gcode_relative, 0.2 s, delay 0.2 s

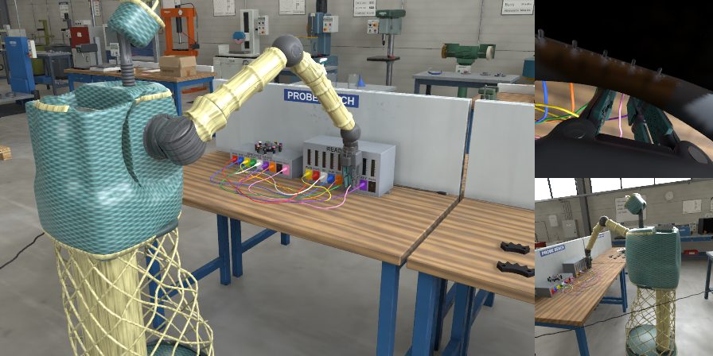R 853 -406 62, 7 0 -100, 5 -100 0, 24. Base. Camera -948 -1403 774, 73 60 -32, 63 -78 -2

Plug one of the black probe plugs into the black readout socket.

G91 G1 X-29.6 Y-0.8 Z16.8 A0.0 B0.0 C-3.0 S55.7
